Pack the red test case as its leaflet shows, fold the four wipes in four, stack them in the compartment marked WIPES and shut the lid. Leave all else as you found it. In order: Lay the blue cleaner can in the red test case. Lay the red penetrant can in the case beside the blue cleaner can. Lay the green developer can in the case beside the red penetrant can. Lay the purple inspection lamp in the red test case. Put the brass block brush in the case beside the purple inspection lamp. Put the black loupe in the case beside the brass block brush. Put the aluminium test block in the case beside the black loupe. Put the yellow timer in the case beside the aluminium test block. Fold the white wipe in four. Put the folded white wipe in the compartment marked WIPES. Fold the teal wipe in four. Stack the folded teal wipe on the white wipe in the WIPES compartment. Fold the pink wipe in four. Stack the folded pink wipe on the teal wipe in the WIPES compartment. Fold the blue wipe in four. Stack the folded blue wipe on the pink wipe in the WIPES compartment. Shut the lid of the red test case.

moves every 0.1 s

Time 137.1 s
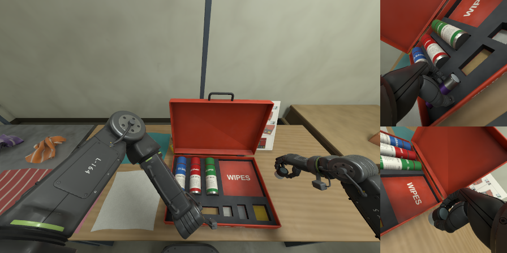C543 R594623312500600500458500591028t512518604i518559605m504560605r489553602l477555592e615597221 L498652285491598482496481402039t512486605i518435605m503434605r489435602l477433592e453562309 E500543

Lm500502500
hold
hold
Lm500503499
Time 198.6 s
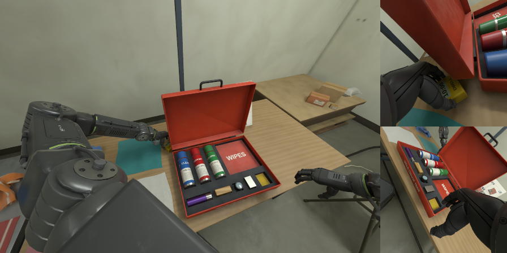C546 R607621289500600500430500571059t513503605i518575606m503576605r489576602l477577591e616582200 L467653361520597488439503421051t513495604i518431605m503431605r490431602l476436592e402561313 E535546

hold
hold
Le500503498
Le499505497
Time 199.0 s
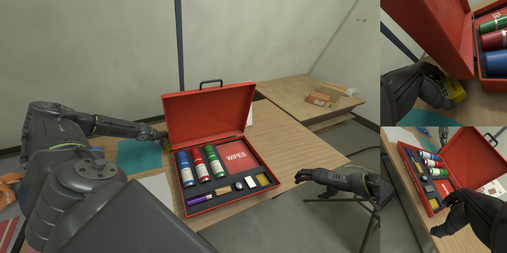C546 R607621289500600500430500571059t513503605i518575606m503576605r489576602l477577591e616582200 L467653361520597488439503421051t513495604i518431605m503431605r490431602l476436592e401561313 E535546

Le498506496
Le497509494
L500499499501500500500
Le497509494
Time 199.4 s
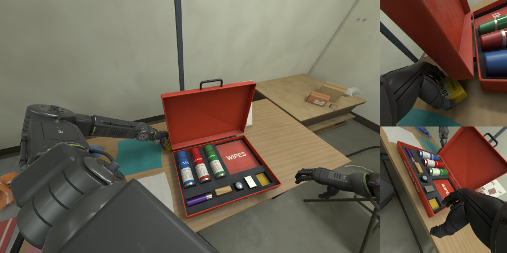C546 R607621289500600500430500571059t513503605i518575606m503576605r489576602l477577591e616581200 L468653361519597488439503421051t512495604i518431605m503431605r490431602l476436592e400563311 E535546

hold
Le496512492
Le495516489
L500500499e494522485
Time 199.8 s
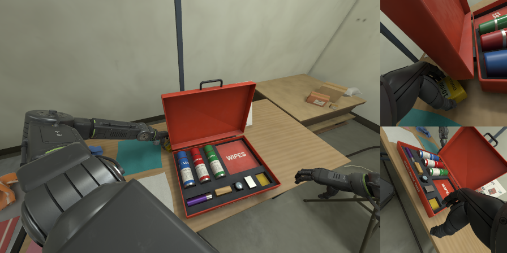C546 R607621289500600500430500571059t513503605i518575606m503576605r489576602l477577591e616582200 L468653361519597489439503421051t512495604i518431605m503431605r490431602l476436592e399566309 E535546

Le493528480
Le494536475
Le496545469
L498499499e500548467
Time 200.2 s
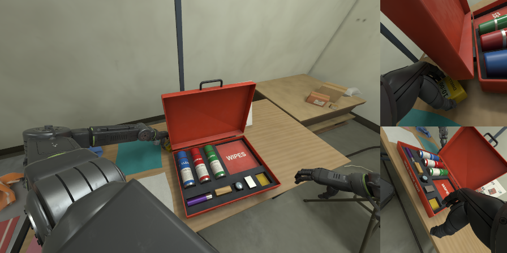C546 R607621289499600500430500571059t513503605i518575606m503576605r489576602l477577591e616582201 L468653361519597489439503421051t512495604i518431605m503431605r490431602l476436592e397577302 E535546

L496498499e501535475
L494497499500500500500
L492496499
L490494499
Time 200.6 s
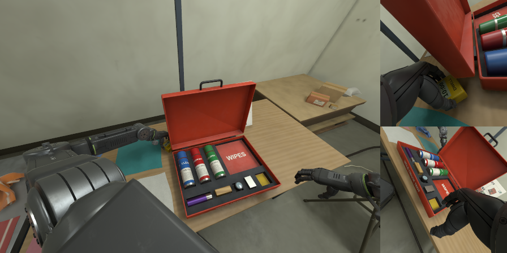C546 R607621289500600500430500571059t513503605i518575606m503576605r489576602l477577591e616582201 L466653361519597489439503421051t512495604i518431605m503431605r490431602l476436592e397585296 E535546

L486493498
L482491497
L477489495
L473488492
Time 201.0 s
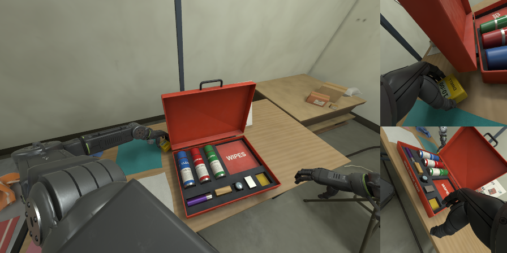C546 R607621289499600500430500571059t513503605i518575606m503576605r489576602l477577591e616582201 L461650360520597489439503421051t512495604i518431605m503431605r490431602l476436592e394581293 E535546

L471487488
L471486483e489503467
L474484475e491513456
L478483466e494519447
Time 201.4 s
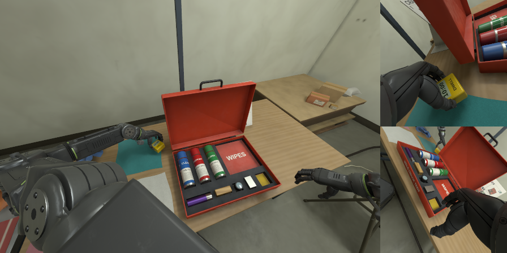C546 R607621289499600500430500571059t513503605i518575606m503576605r489576602l477577591e617582201 L452646356520597489439503421051t512495604i518431605m503431605r490431602l476436592e391581283 E535546

L482481456e494513442
L487480448
L493479445500501500500
L501480447500502500500
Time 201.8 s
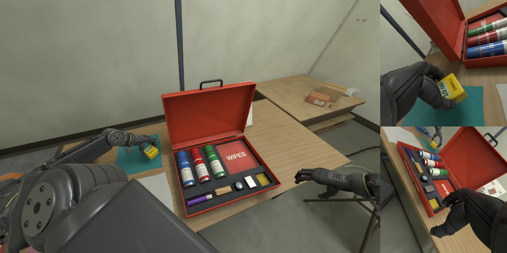C546 R607621289499600500430500571059t513503605i518575606m503576605r489576602l477577591e617582201 L447641343519598489439503421051t512495604i518431605m503431605r490431602l476436592e389584264 E535546

L514483454499505500500
L529486463499508500500
L542490472499511500500
L552491478499512500500
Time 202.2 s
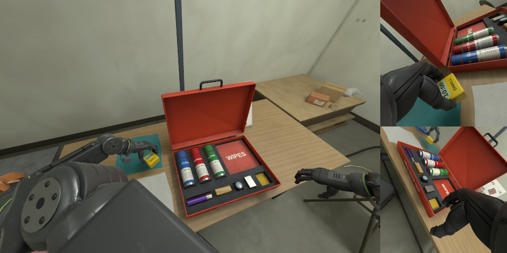C546 R607621289499600500430499571059t513503605i518575606m503576605r489576602l477577591e617582201 L452635329518598488435503424051t512495604i518431605m503431605r490431602l476436592e388582257 E535546

L557492481500513499500
L560492482500514499500
L561492482500514499500
L562492482500514499500
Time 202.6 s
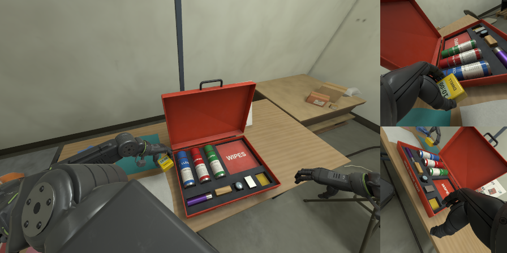C546 R607621289500600500430500571059t513503605i518575606m503576605r489576602l477577591e617582201 L470633323516598485424503435051t512495604i518431605m503431605r490431602l476436592e389586268 E535546

L562493484500513500500
L562494486500512500500
L561495489500510500500
L560497492500508499500e543532548
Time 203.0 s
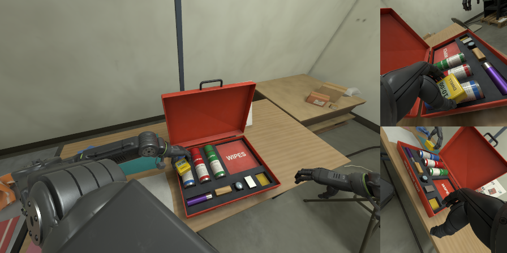C546 R607621289500600500430500571059t513503605i518575606m503576605r489576602l477577591e616582201 L493631317513598483415502448051t512495604i518431605m503431605r490431602l476436592e397591288 E535546

L561498494500507499500e553542537
L563499494500506499500e562548528
L565499494500506499500e568546524
L566499494500506499500e568535527
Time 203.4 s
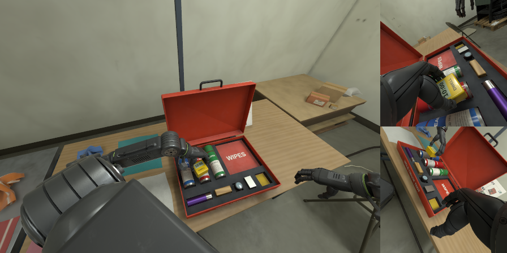C546 R607621289500600500430500571059t513503605i518575606m503576605r489576602l477577591e616582201 L513631316512598482411503454051t512495604i518431605m503431605r490431602l476436592e415605298 E535546

L566498494500506499500e565519534
L565499495500506500500e563509535
L563499496500506500500e561501533
L562499496500506500500e562502525
